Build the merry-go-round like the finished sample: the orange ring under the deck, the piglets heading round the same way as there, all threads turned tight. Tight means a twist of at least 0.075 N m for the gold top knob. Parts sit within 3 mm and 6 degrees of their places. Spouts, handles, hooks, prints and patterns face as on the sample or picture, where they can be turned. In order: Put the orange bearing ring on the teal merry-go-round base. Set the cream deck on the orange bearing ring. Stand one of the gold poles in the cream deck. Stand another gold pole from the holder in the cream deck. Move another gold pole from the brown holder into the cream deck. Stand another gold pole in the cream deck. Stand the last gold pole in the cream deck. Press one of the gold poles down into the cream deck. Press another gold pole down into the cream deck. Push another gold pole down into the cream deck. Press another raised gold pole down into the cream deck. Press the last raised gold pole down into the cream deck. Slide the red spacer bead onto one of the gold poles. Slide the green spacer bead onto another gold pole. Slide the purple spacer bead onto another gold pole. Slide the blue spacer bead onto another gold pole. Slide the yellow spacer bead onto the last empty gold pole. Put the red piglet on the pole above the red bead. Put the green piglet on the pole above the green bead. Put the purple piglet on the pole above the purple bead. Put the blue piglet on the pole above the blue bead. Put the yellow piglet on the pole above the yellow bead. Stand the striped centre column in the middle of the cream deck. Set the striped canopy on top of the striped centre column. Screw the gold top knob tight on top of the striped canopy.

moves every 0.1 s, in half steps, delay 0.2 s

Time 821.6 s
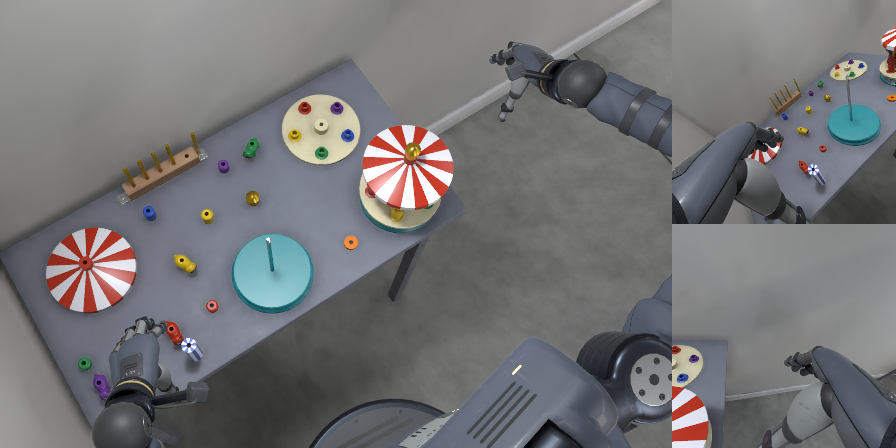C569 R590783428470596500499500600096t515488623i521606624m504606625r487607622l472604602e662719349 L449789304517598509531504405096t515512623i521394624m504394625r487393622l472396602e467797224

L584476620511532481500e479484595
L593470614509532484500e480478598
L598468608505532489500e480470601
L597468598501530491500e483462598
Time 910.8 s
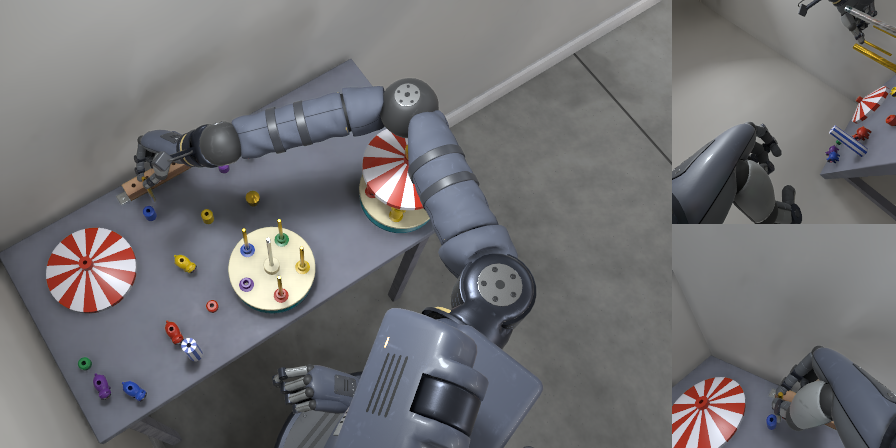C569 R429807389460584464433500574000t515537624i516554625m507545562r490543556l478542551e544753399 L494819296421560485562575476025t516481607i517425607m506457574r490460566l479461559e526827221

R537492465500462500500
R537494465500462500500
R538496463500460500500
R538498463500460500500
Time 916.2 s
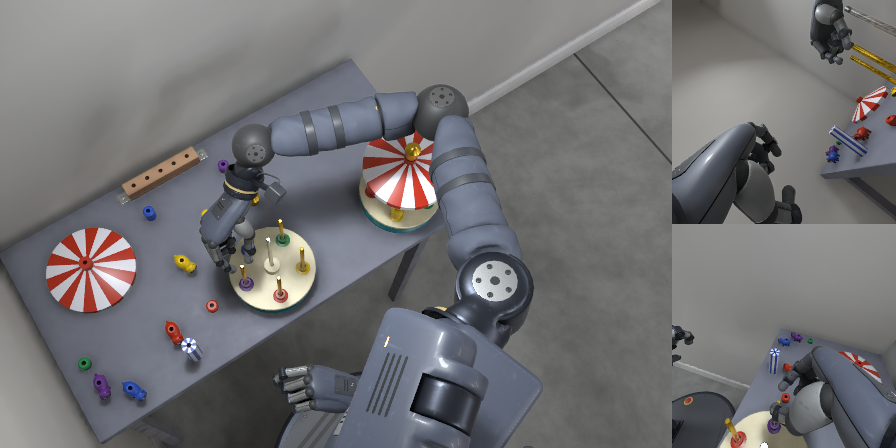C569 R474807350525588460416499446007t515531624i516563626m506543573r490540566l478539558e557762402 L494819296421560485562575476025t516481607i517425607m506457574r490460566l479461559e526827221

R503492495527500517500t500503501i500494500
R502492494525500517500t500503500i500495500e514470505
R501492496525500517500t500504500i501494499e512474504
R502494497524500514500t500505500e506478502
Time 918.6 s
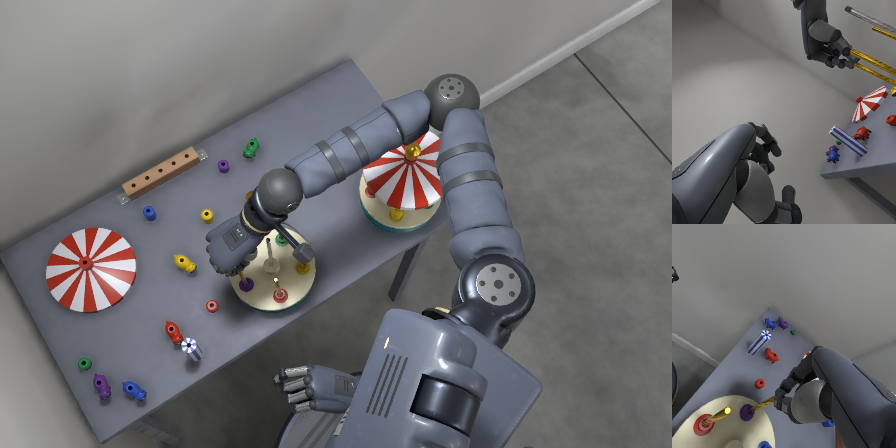C569 R472813349499600500416499446000t514542624i517551625m506544569r491541561l479540555e561756403 L495819296421560485562575476025t516481607i517425607m506457574r490460566l479461559e526827221

R504518505t503509498
R507508507
R507498507
R508488506t503510497m500500499r500500499l500500499
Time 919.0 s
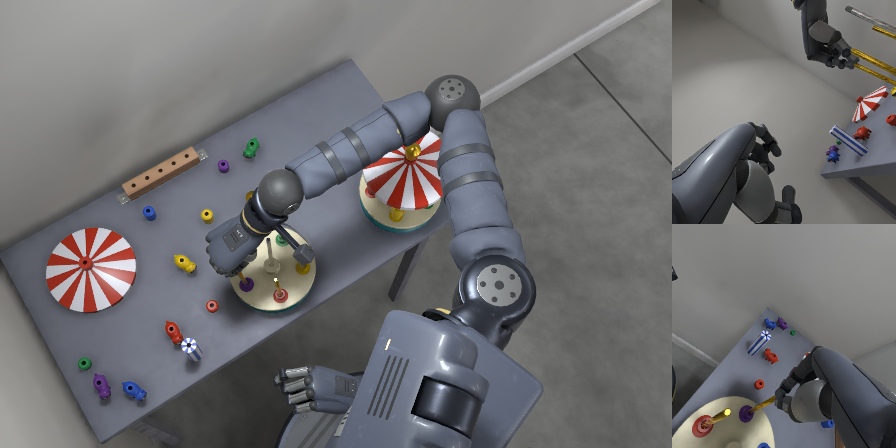C569 R472813349499600500416499446000t513543624i517551625m506544568r490541560l479541555e561756403 L495819296421560485562575476025t516481607i517425607m506457574r490460566l479461559e526827221

R505478506t503511496i502489496m500500498r500501498l500500498
R503466507t503513496i502488496m500500497
R501464520t503513495i502487495r500501498l500501498
R500472542t503511496i502488496m500501498r500501498
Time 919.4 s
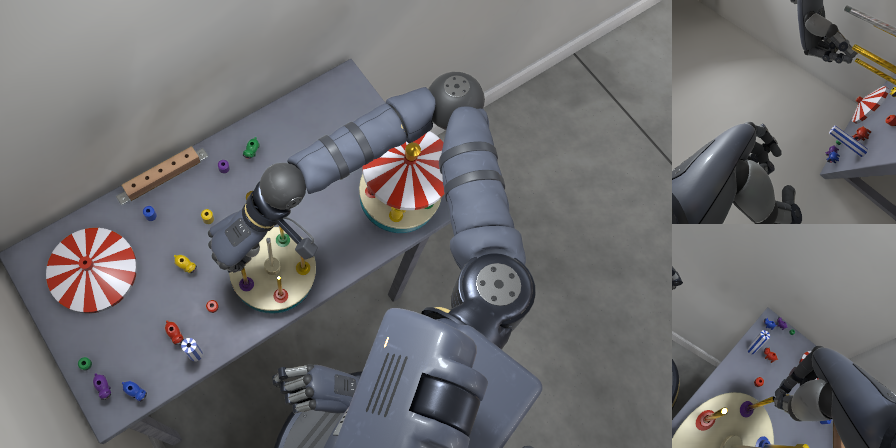C569 R474809351500600500416500446000t513543625i517552626m506544566r490542559l478541553e562755403 L494819296421560485562575476025t516481607i517425607m506457574r490460566l479461559e526827222

R503482558t503508497i501492497m500501500r500500499l501500500e528486502
R502488563t504510497i502491497m500500501r500500501
R501494554t504506498i501495498r500499502l501499501
R501500540t503502499i500501500m500499505r500499504l500499503
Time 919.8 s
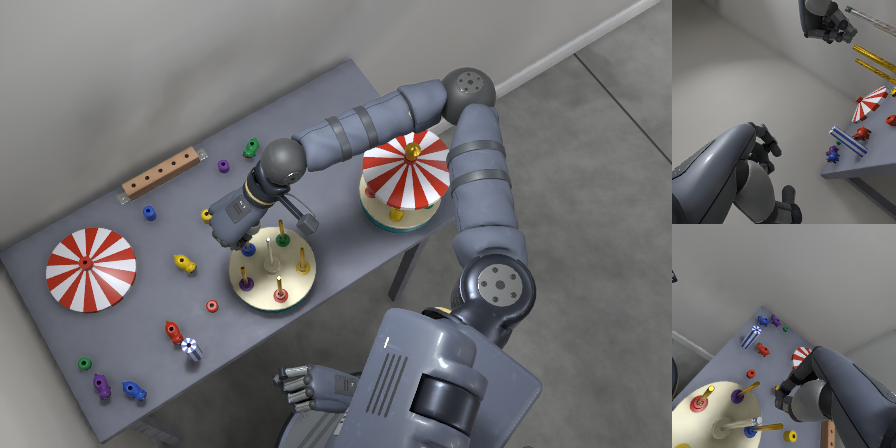C569 R474803360500600500416500446000t512541625i517550625m506545564r490543557l478541552e566752404 L494819296421560485562575476025t516481607i517425607m506457574r490460566l479461559e526827221

R500500524t502502499m500499506r500498505l500499505
R500500510t502502499i500502500m500500506r500499505l500499505
Rm500500504r500499504l501499504
Rm500500503r500500503
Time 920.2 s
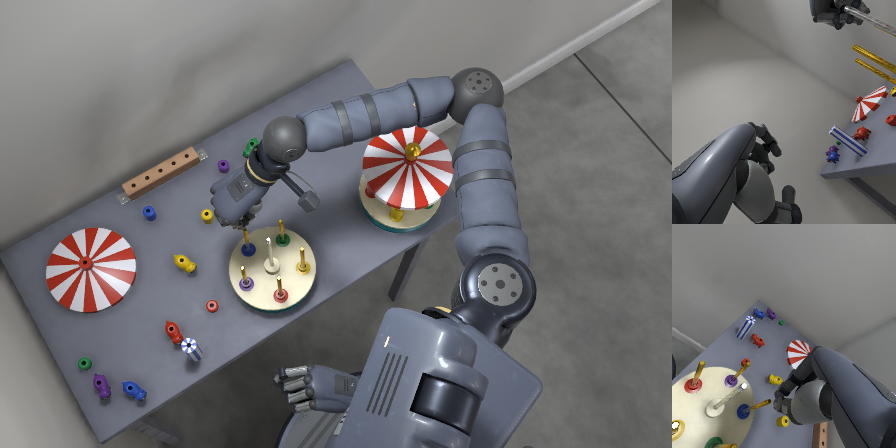C569 R474803368500600500416500446000t513539625i517550625m506543570r490541562l478540556e570752404 L494819296421560485562575476025t516481607i517425607m506457574r490460566l479461559e526827221

Rt502504499
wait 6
Rt502503499
R500504500
R500518500
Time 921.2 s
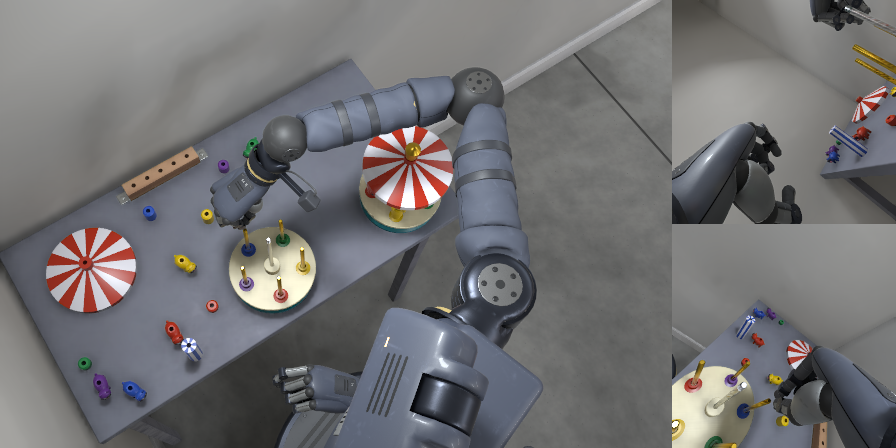C569 R474803368500600500416500446000t513539625i517550625m506543573r490540565l479539559e570752404 L494819296421560485562575476025t516481607i517425607m506457574r490460566l479461559e526827221

R500530500t502504499i500501500
R501530498
R498522499
R493514503
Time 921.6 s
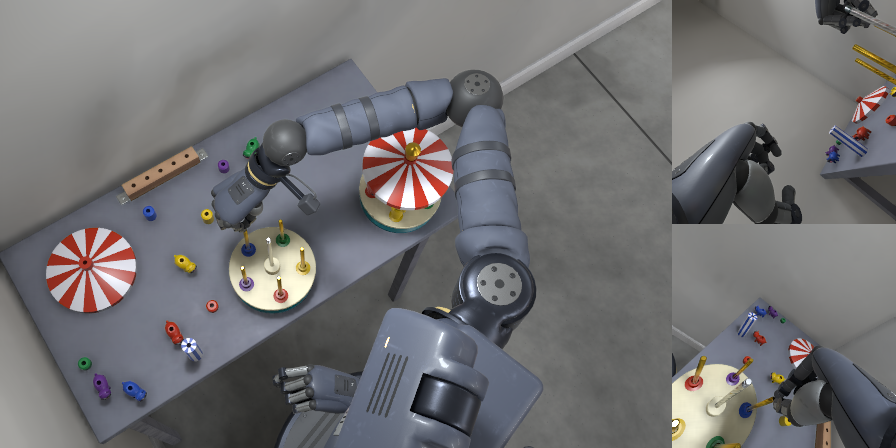C569 R474807368500600500416500446000t513539625i518550625m506543573r490540565l479539559e570753404 L494819296421560485562575476025t516481607i517425607m506457574r490460566l479461559e526827221

R490512508
R494520505t502511497i501494497m500500498r500500498l500501498 L500500500
R498526503t502512497m500500497r500500497l500500498
R500530503i501494497l500500497
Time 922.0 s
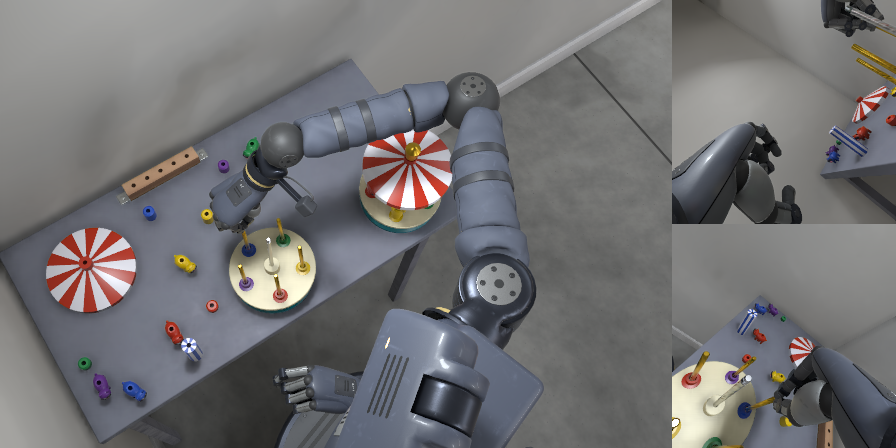C569 R473810368499600500416500446000t513539625i518549625m506543573r490540565l479539559e568755403 L495819296421560485562575476025t516481607i517425607m506457574r490460566l479461559e526827221

R502528501m500500497r500500497l500500498
R503524500m500500497l500501498
R504520501r500501498
R504512501t504514497i500495498
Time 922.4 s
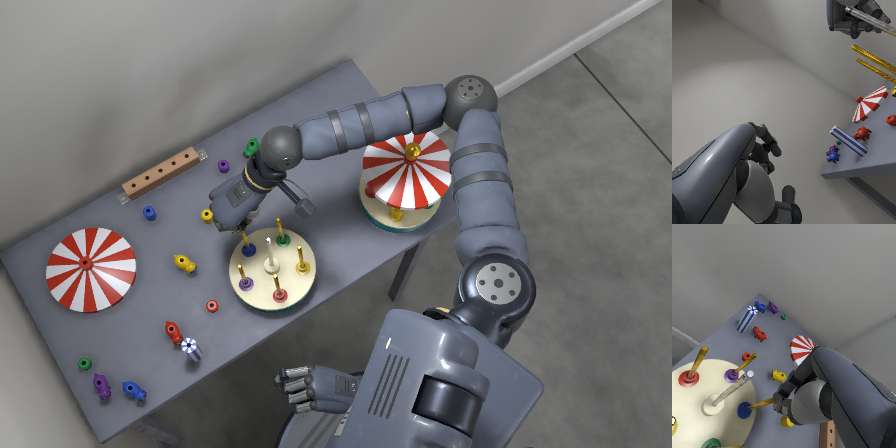C569 R472813369499600500416499446000t512538625i518546624m506543570r490540562l479539556e568757403 L495819296421560485562575476025t516481607i517425607m506457574r490460566l479461559e526827221

R508502499m500500499r500501499l501500499
R510490497
R507480497t504513497i501495498e506482502
R506470499t504507498i500499500m500500502r500500501l500500501e504482501
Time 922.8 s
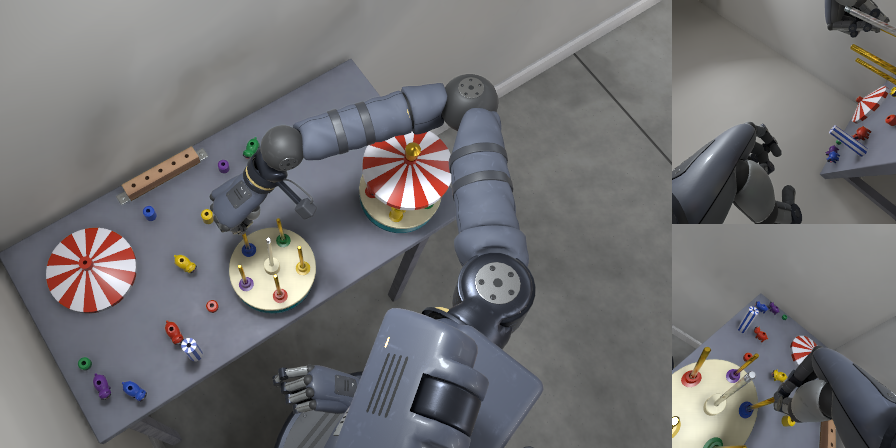C569 R473812368500600500416500446000t512539626i517547624m506543568r490541560l479540555e568756403 L495819296421560485562575476025t516481607i517425607m506457574r490460566l479461559e526827221

R512464501t504499499i499507501m500500505r500500503l500499504e516482502
R533470509t503494499i498512501m500500506r500500504
R551478514t502504499i499503501m500500505r500499505l500499504
R560486515t502507499i501495499
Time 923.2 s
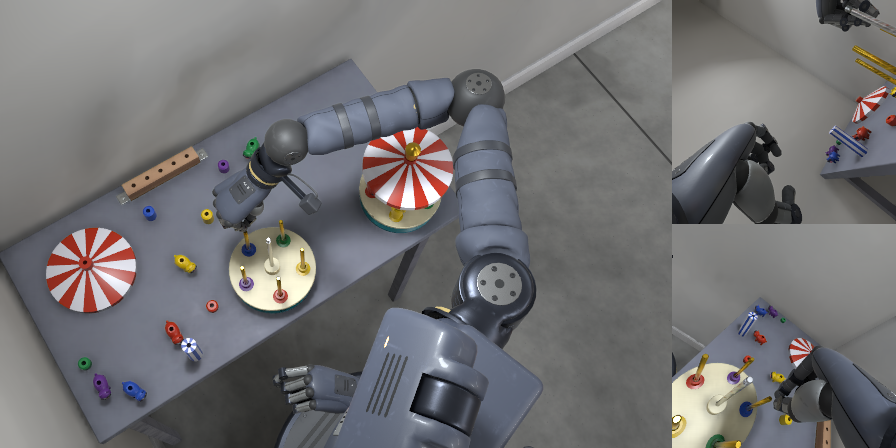C569 R476806368500600500416500446000t513539625i517550625m506543571r490541562l479539557e570753404 L494819296421560485562575476025t516481607i517425607m506457574r490460566l479461559e526826221

R556492515t501512497i502488497m500500499r500499500l501500500
R544498511t502513496i503485495m500500497r500500497l501500497
R530500506t501508497i501491497
R515500503t500505498i500495498m500500497r500500497
